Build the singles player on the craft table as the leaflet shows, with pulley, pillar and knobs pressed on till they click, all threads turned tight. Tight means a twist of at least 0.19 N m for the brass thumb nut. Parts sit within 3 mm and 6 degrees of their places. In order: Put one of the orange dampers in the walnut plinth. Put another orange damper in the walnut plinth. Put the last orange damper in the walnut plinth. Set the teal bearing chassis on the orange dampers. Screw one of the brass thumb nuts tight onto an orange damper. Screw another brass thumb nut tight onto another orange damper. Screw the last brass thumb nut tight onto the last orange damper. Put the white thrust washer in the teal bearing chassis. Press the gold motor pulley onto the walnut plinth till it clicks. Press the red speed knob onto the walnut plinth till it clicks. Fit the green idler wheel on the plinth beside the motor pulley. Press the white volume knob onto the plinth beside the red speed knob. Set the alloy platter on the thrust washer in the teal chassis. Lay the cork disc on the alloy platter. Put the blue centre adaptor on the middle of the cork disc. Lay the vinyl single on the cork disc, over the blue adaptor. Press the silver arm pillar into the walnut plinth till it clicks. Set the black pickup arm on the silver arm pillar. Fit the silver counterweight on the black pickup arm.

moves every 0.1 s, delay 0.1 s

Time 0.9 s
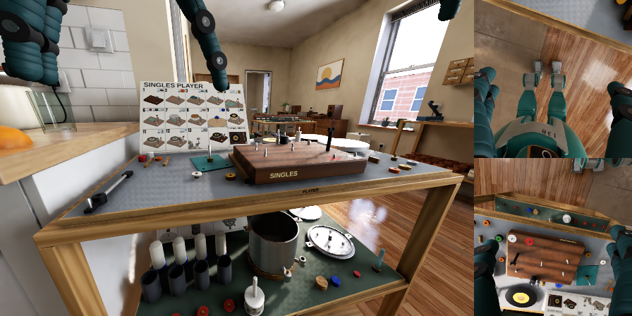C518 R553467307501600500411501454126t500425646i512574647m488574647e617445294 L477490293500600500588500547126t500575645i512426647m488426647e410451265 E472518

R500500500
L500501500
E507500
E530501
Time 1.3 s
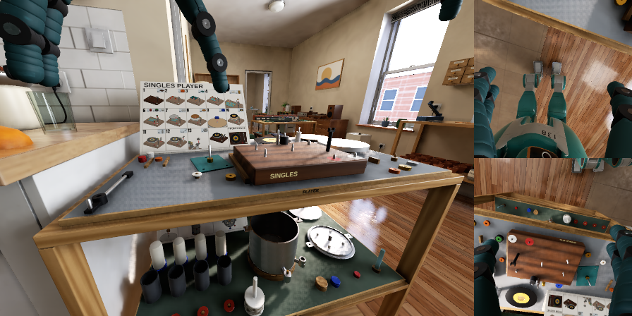C518 R553467307501600500411501454126t500425646i512574647m488574647e617444293 L477491293500600500588500547126t500575645i512426647m488426647e410451265 E472518

E561502
E587503
E595504
E581503
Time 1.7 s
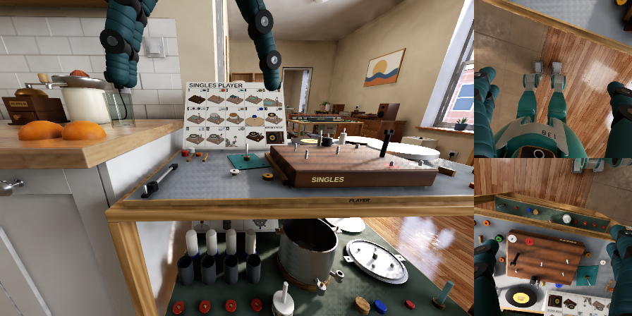C518 R571467291501600500402501478126t500425646i512574647m488574647e630444261 L494491296500600500597500523126t500575645i512426647m488426647e422451286 E487518

hold
hold
hold
hold
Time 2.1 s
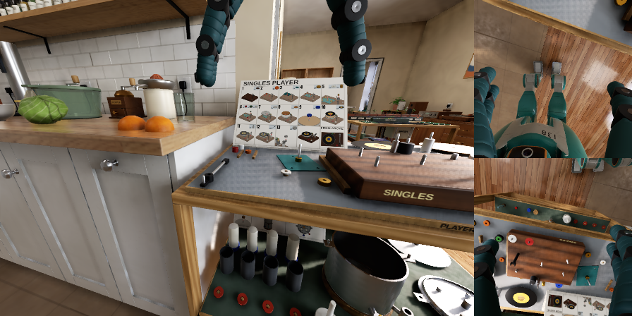C519 R584466273501600500400501501126t500425646i512574647m488574647e634444231 L510491295500600500600500501126t500575645i512426647m488426647e438450302 E500519

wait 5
R500501501
R500502502501500501500
R501502503501501501500
R501502504500502501500
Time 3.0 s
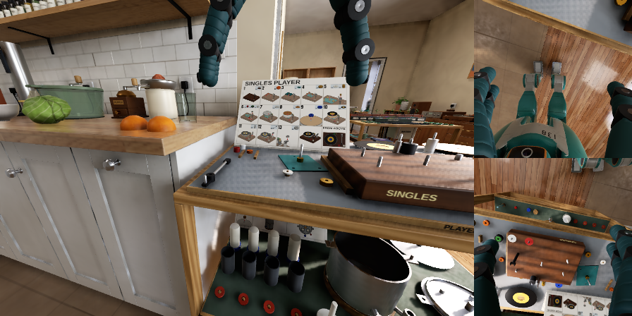C519 R584467273500600500400500501126t500425646i512574647m488574647e634444231 L510491295500600500600500501126t500575645i512426647m488426647e438450302 E500519

R500503505500502502500e501504502
R499503506500502502500e501506505
R499504507500502502500e501506505
R499504508500502503500e500505506
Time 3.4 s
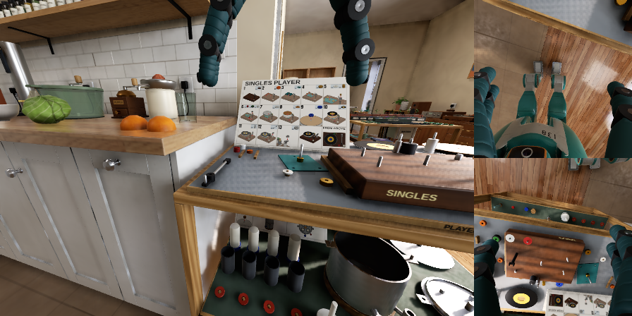C519 R584468275498600500400498504126t500425646i512574647m488574647e635446232 L510491295500600500600500501126t500575645i512426647m488426647e438450302 E500519

R499505509500502503500e501506506
R498505509500502503500e501507507
R497506510e500506509
R496505511500501502500e499504509
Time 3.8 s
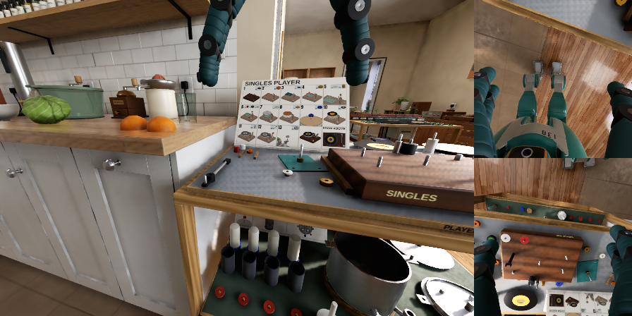C519 R583470279494600500400494507126t500425646i512574647m488574647e635449234 L510491295500600500600500501126t500575645i512426647m488426647e438450302 E500519

R495505512499502503500e499504510
R495506512e499506512
R494505513500501502500e498504513
R492505513e497503514
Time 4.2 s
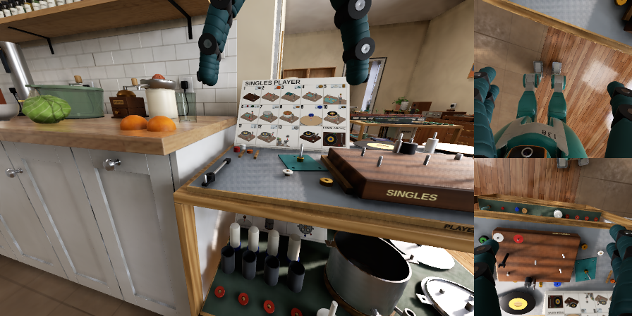C519 R581473284490600499401490510126t500425646i512574647m488574647e634451240 L510490295500600500600500501126t500575645i512426647m488426647e438450302 E500519

R491504513500500501500e496500514
R490504513499500501500e496499514
R490503513e495497514
R490504512e495497513
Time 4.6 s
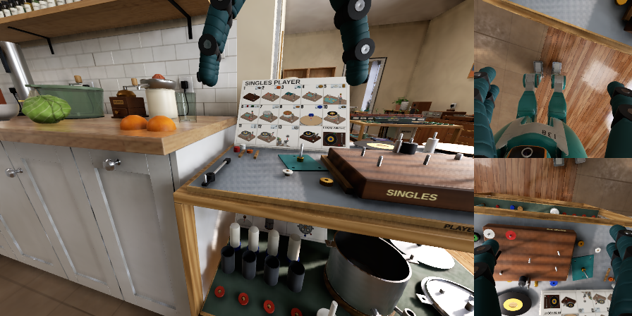C519 R578474289488599499401489510126t500425646i512574647m488574647e633451245 L510490295500600500600500501126t500575645i512426647m488426647e438450302 E500519

R490503511500500499500e494495513
R490501511500500498500e493493514
R491501510500500498500e493492512
R491501509500500498500e494492510
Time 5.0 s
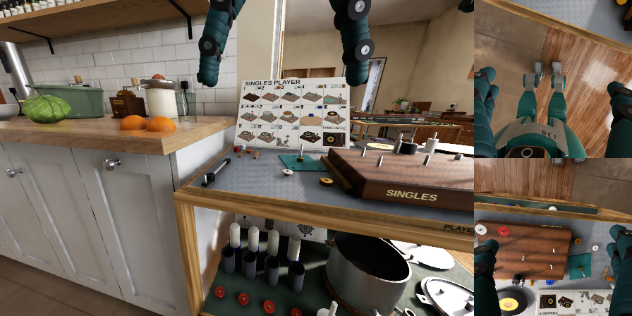C519 R574476294490599498401490510126t500425646i512574647m488574647e630449251 L510491295500600500600500501126t500575645i512426647m488426647e438451302 E500519

R492501508500500497500e494491509
R493500508501500497500e494489507
R494500507501500497500e494489506
R495499506501500498500e494491506
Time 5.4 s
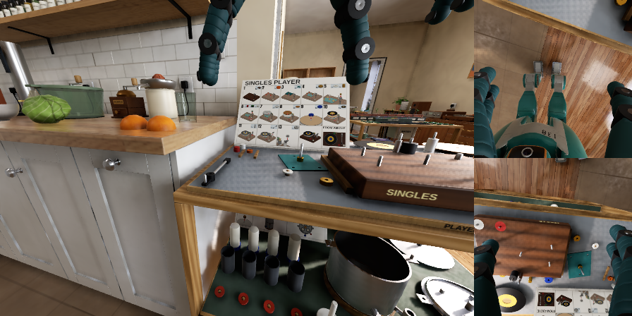C519 R571476298494600498401494510126t500425646i512574647m488574647e627445255 L510490295500600500600500501126t500575645i512426647m488426647e438450302 E500519

R496499505501501498500e495493505
R497499505501501498500e495492504
R497500504500500498500e496494504
R497499503500500498500e496493503
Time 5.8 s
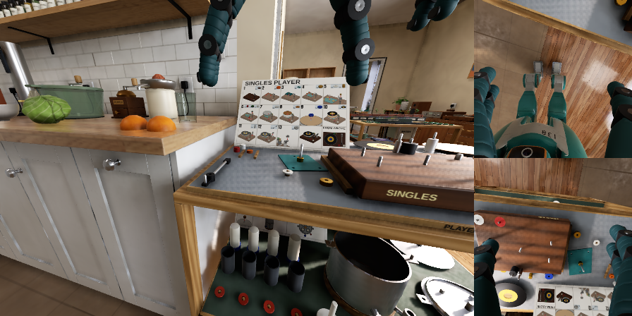C519 R569476301497600499401497511126t500425646i512574647m488574647e625441257 L510491295500600500600500501126t500575645i512426647m488426647e438450302 E500519

R498500502501500498500
R499499501
R500500501
hold
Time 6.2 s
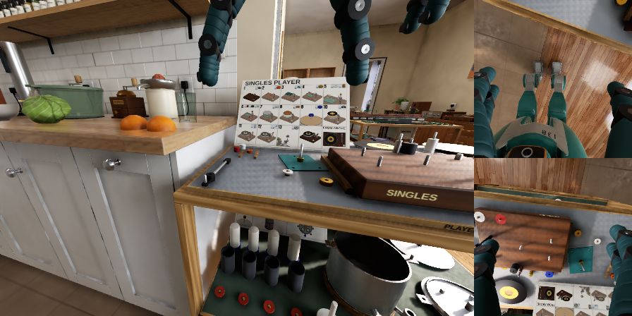C519 R568475302500600500401500511126t500425646i512574647m488574647e624439259 L510491295500600500600500501126t500575645i512426647m488426647e438450302 E500519

hold
hold
L489498501500488500500e485484496
L477495502500475500500e472480494
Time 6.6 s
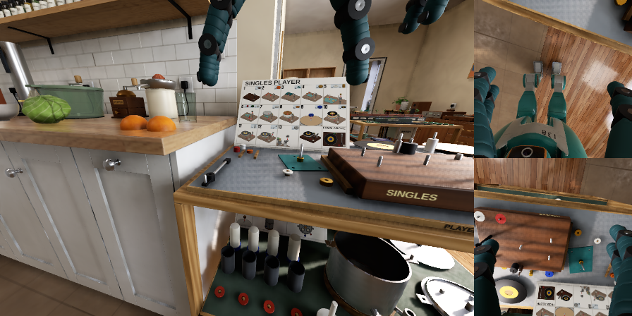C519 R568475302500600500401500511126t500425646i512574647m488574647e624439259 L509491295500600500600500502126t500575645i512426647m488426647e438450302 E500519

L467493503500466500500e465486493
L464494503499463500500
L463492504500461500500
L464492503500461500500
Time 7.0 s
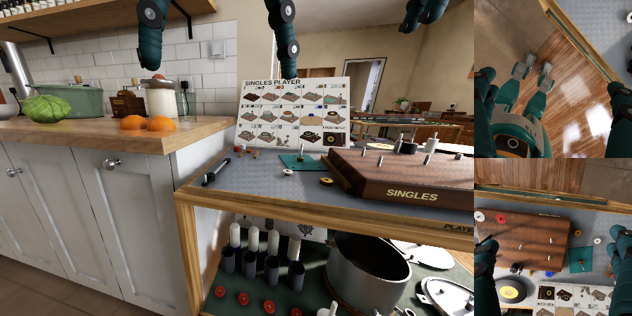C519 R568475302500600500401500511126t500425646i512574647m488574647e624439259 L495488297500600500586500551126t500575645i512426647m488426647e424444299 E500519

L463492503500460500500
L463493503499461501500
L463493504499461501500
L463493504500460500500
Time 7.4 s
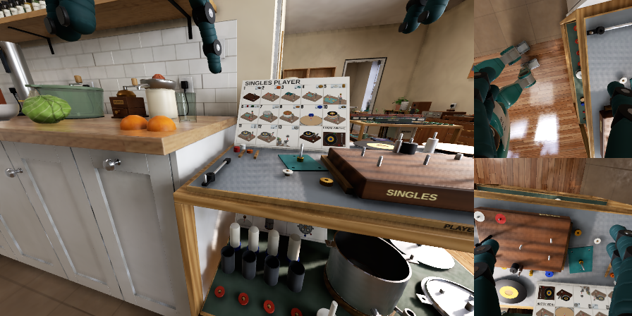C519 R568475302500600500401500511126t500425646i512574647m488574647e624439259 L479484298500600500543500590126t500575645i512426647m488426647e408441293 E500519

L463493503500460500500
L463493503500461501500e470492476
L464492503499461501500e472490474
L464492504500460500500
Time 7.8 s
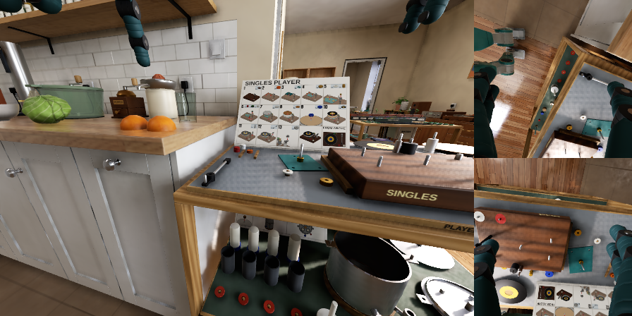C519 R568475302500600500401500511126t500425646i512574647m488574647e624439259 L461481300500600500478500597126t500575645i512426647m488426647e390437280 E500519

L463493504500460500500
L463493503500461501500
L464493503500462501500
L467493504500464500500
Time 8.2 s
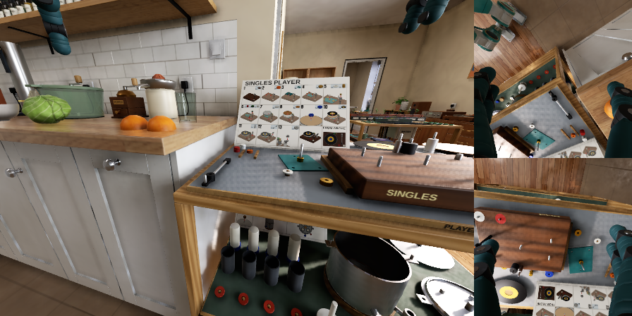C519 R568475302500600500401500511126t500425646i512574647m488574647e624439259 L447478301500600500432500573126t500575645i512426647m488426647e382436271 E500519

L472494503500469500500
L478496502499476500500
L488498501500487500500
L496499501500496501500
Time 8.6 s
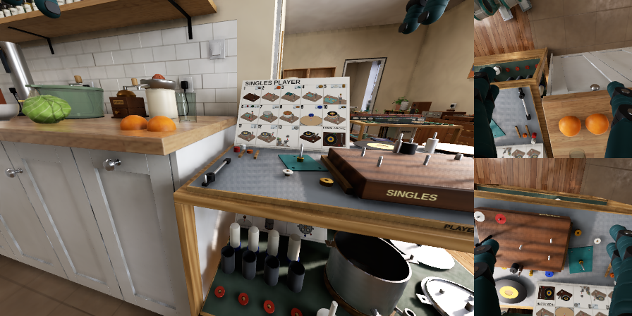C519 R568475302500600500401500511126t500425646i512574647m488574647e624439259 L436476302501600500408501539126t500575645i512426647m488426647e376436263 E500519

hold
hold
hold
B501497498
